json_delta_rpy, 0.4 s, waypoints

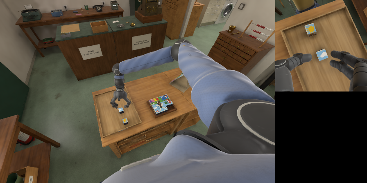R 672 -162 94, -23 17 -96, 53 85 2, 52, tips 0 -38 162, 15 37 163, -15 37 164. Base. Head -28 50. Camera 127 -42 959, 56 -30 -77, -47 -88 0

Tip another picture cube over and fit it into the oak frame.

{"arm": {"position": {"x": -1.0, "y": 2.4, "z": -20.8}, "rotation": {"roll": -9.3, "pitch": -12.4, "yaw": 19.9}, "index": {"index_x": 0.0, "index_y": -0.1, "index_z": -0.5}, "middle": {"middle_x": 0.0, "middle_y": 0.4, "middle_z": -0.5}}, "base": {"forward": 0.1, "left": 0.1, "turn_left": 0.0}, "head": {"pan": 0.1, "tilt": 0.0}}
